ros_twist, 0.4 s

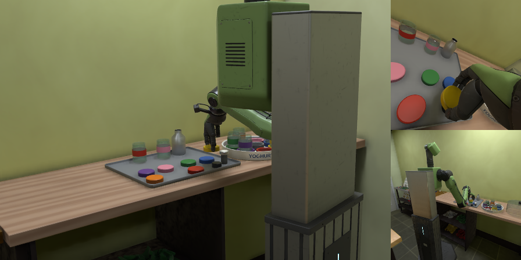R 485 -327 88, -1 0 -100, 78 -62 -1, 53, tips 16 13 124, 24 80 125, 6 81 125, -10 43 56. Base. Camera -599 920 496, 67 -72 -21, -74 -68 -3

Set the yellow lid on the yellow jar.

twist: {linear: {x: -0.030, y: -0.140, z: 0.026}, angular: {x: 0.00, y: 0.02, z: -0.74}}
gripper: {position: 0.038}
thumb: {thumb_x: 0.000, thumb_y: 0.000, thumb_z: 0.000}
index: {index_x: 0.000, index_y: 0.000, index_z: 0.000}
middle: {middle_x: 0.000, middle_y: 0.000, middle_z: 0.000}
ring: {ring_x: 0.000, ring_y: 0.000, ring_z: 0.000}
cmd_vel: {linear: {x: 0.000, y: 0.000}, angular: {z: 0.000}}
